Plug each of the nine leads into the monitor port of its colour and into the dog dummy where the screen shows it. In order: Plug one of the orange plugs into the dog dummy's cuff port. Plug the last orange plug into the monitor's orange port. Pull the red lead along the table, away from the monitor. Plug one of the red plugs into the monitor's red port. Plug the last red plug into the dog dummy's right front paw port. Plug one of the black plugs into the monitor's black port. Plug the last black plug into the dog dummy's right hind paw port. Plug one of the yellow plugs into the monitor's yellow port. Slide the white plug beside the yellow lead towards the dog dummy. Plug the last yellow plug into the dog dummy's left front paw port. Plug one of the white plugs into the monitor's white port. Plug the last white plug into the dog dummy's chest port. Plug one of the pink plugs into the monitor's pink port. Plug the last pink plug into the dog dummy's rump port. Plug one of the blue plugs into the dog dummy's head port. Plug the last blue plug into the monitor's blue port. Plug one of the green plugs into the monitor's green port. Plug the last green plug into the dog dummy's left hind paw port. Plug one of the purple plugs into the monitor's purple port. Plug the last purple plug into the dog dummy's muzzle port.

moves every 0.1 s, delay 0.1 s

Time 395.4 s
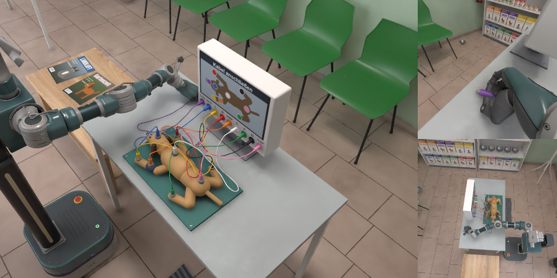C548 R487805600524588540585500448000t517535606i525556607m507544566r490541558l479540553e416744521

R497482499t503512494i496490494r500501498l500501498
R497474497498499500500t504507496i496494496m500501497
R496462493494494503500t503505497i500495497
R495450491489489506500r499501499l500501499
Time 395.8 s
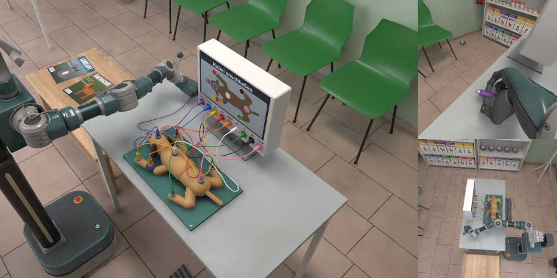C548 R487798599523589538586500449002t518534606i520557608m507545563r490541557l478541552e418740519

R495444489487487507500t501506497
R494445489486487507500r499502499
R493445488485487506500
R492446486485486505500
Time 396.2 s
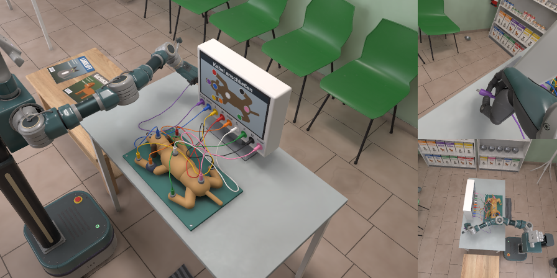C548 R485776594509597524594500465002t518534606i519558608m507545562r490543556l478542551e420727515

R488450480485486504500
R486454473485487503500
R483460467485487502500
R481467462485487502500t501507497i501493497
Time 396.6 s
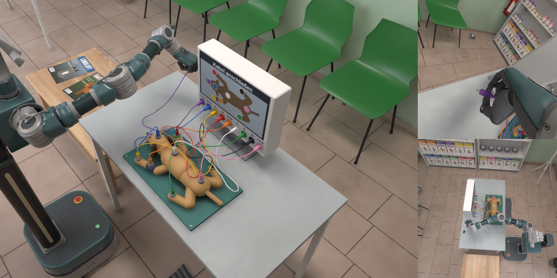C548 R480756584501600504599499484002t518534606i519558608m507545562r490543556l478542551e421714510

R478475458484487502500t501509496i501492496
R476482455484487501500t502510495i502490495
R475488454484486500500t502512494i502489494
R475492453484487499500t502513493i503488493
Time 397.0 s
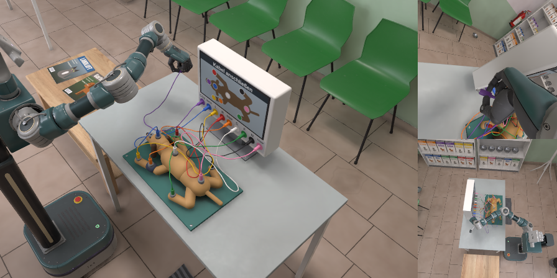C548 R471746566502598482600499504002t519534606i519557607m507545562r490543556l478542551e425705494

R474496452484487499500t501514492
R474499452485487498500t502515492i503487493
R474502452485487497500i501486492
R474504452485487496500e499494460
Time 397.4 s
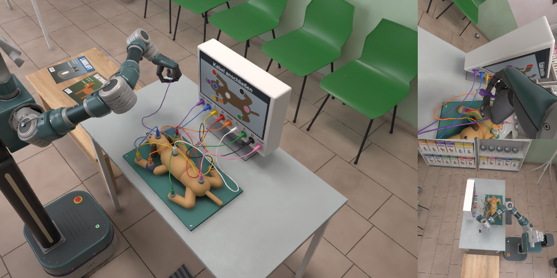C548 R461744542512591460597498525001t519535606i518557608m507545562r490543556l478542551e427700472

R473506452485487496500
R473509452485487495500
R474514453486487494500
R475521456486487494500
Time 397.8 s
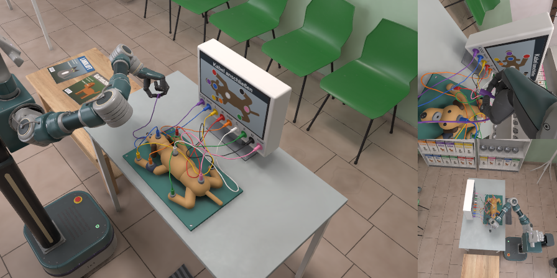C548 R451748522528579446590498544001t519535606i518557608m507545562r490543556l478542551e426699455

R479532464486487493500
R483542474487487493500
R488546484488488493500
R492543490490490493500
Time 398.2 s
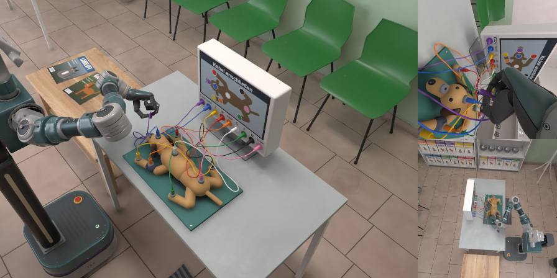C548 R445760510545567440581498558001t519535606i518557608m507545562r490543556l478542551e426704449

R495534495493492494500t501510495i502490495
R496525498496495496500t500506497i501494497
R497514499
hold
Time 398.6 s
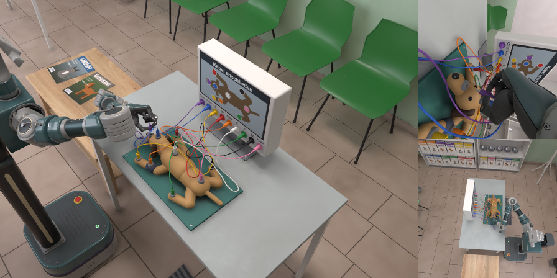C548 R444774508555557440575498566002t518534606i518558608m507545562r490543556l478542551e430710453

hold
hold
hold
R499499501
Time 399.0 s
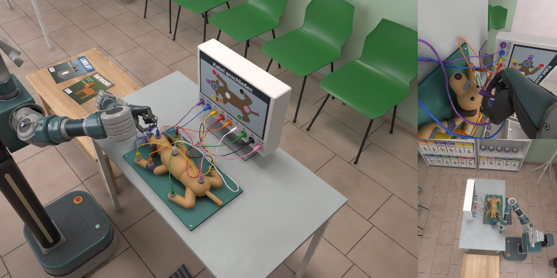C548 R444774508555557440575498566002t518534606i518558608m507545562r490543556l478542551e430710453

R499499502
hold
hold
hold
R498504503494500496500
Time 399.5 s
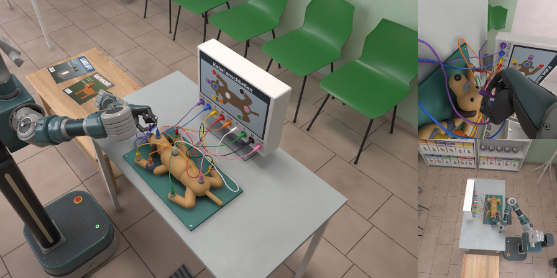C548 R444774508555558440575498566002t518534606i518558608m507545562r490543556l478542551e430710453

R497508505488500493500
R497510506488499493500e503499535
R497508503492499495500
R498506500496500498500
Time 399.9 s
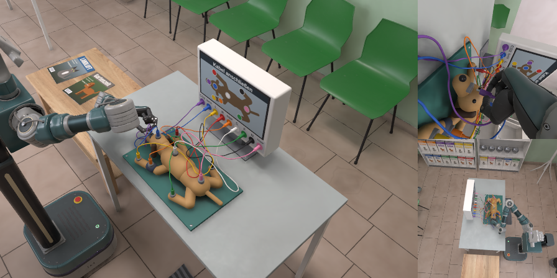C548 R444776510559546434575501567002t518534606i518558608m507545562r490543556l478542551e431710464

R498505500
R498505500
R497505501
R497504501
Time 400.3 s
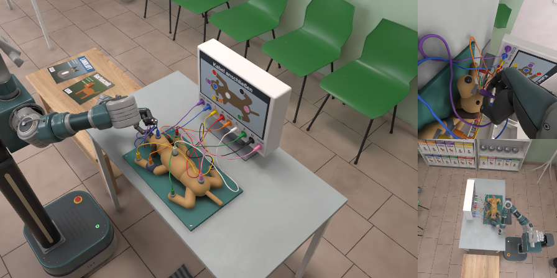C548 R444779510560543432575502566002t518534606i518558608m507545562r490543556l478542551e431711468

Rt502508497i502491496
Rt502509496i502490495
Rt502511495i502489494
R498502499500500500500t502515492i503485491m500500501
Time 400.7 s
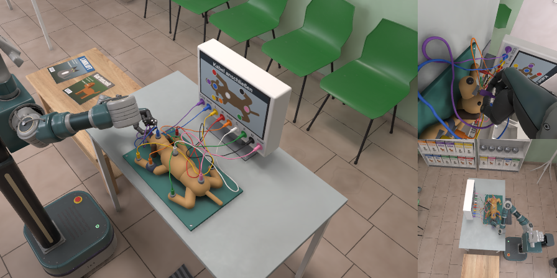C548 R443779510560543432575501566002t518535606i519558608m507545562r490543556l478542551e431711469

R498503499t503523486i505479485r500500501l500500501
R498504499t504526483i506476481
R498507499i506475481
R498508499r500500499l501500500
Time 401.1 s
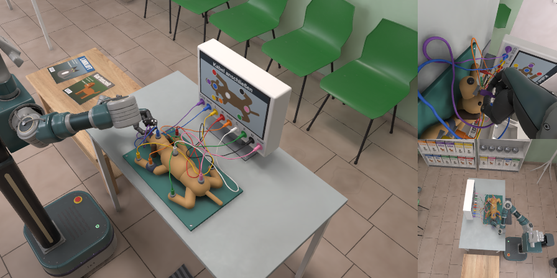C548 R443780510560543432575501566001t517536606i518558608m507545563r490543557l478542552e432712469

R498507499l501500499
Rm500500499
hold
hold
R499500500t505522486i506477484
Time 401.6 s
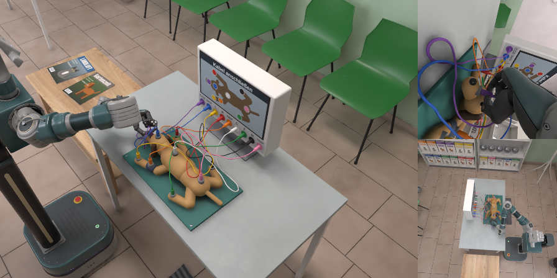C548 R443781510560543432575501566000t517536606i518558608m507545562r490543556l478542551e432712469

R499497500t504516491i504483490
Rt501506497i501494497
Rt499500500i500501500
Rt499499500
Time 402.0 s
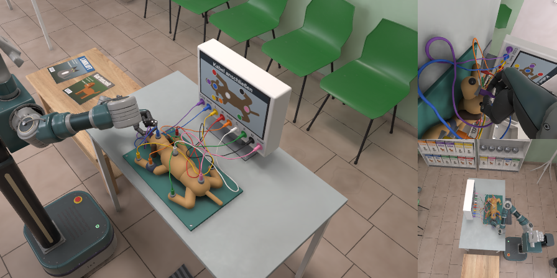C548 R443781510560543432575502567003t518535606i518559609m507545562r490543556l478542551e432712469

R499499500t499499500i500502500
Rt499498499i500502499
Rt499495500i499506499m500500502r500499501l500499501
Rt499492500i499507500m500499506r500499502
Rt500494501i499505500m500498507r500498506l501498505
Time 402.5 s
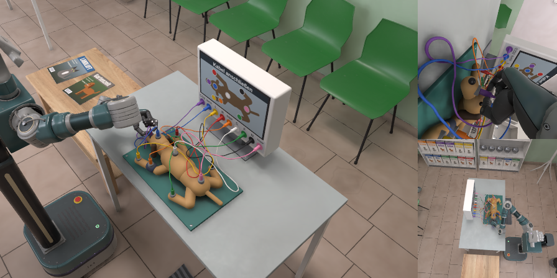C548 R443781510560543432575502566011t517529606i517565608m507544565r490542557l478541551e432712469

Rt501498500m499499507r500499504l501499504
Rm499500506l501499506
Rr500498503
Rm500500503r500498503l500499504
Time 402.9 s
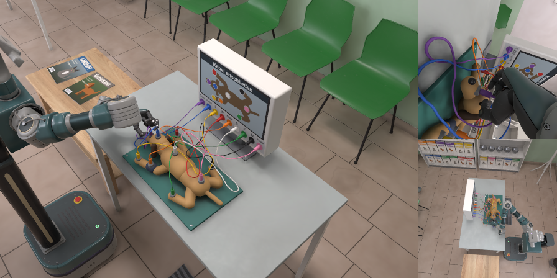C548 R443781510560543432575502566013t518527606i517567608m506543573r490540561l479539557e432712469

Ri500499500r500499503l500500502
R498499501r500500502
R493497507
R486493515r500501501
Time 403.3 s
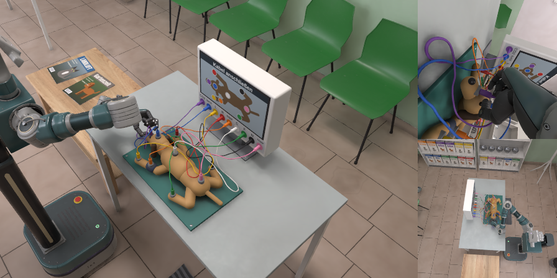C548 R443780511560543432575502566013t518527606i517567608m506543574r490539565l478539560e431712470

R479488524r500501501
R476484529r500501501e491486537
R476480531e486477539
R477477531e483474536
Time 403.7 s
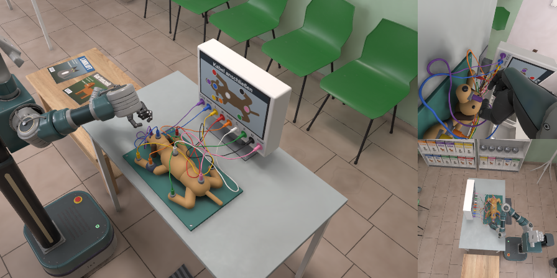C548 R435775520560543432575502567013t518527606i517567608m506543574r490540566l478539560e430709480

R478475530e481474531
R479475529e476470529
R480474529e470466528
R480473529e466464526
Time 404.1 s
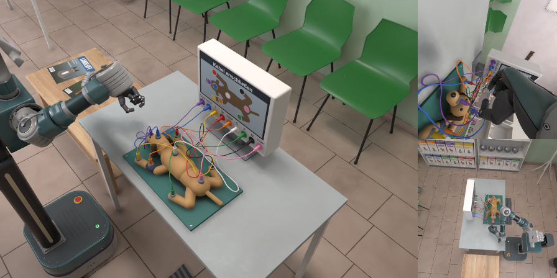C548 R425764534560543432575502567013t518527606i517566608m506543574r490540566l478539560e418694497

R482475527e468469521
R484478523e476480515
R487483518
R491487513
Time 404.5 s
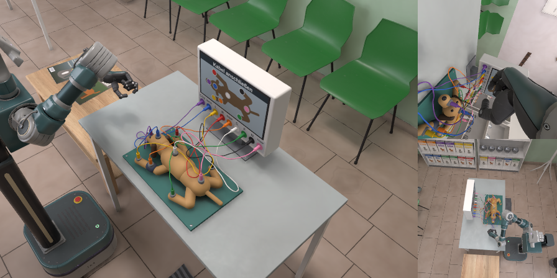C548 R419755544560543432575502567013t518527606i517566608m506543574r490540566l478539560e407684504

R494493508
R497497503
hold
hold
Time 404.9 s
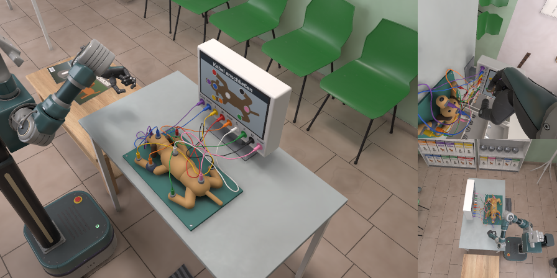C548 R418753546560543432575502567013t518527606i517566608m506543574r490540566l478539560e406684505

hold
hold
hold
hold
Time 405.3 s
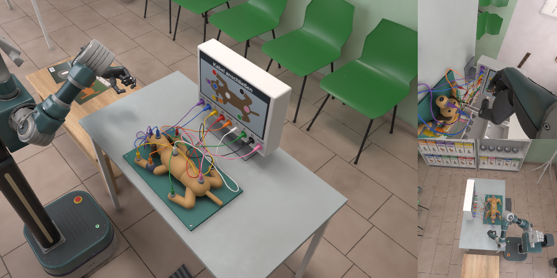C548 R418753546560543432575502567013t518527606i517566608m506543574r490540566l478539560e406684505

hold
hold
hold
hold
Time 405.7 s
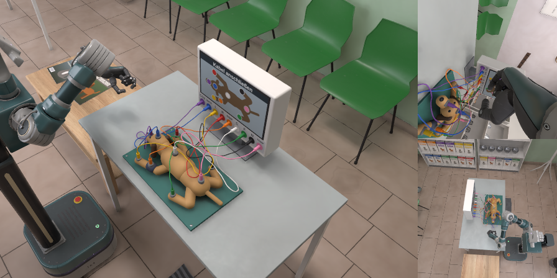C548 R418753546560543432575502567013t518527606i517566608m506543574r490540566l478539560e406684505

done
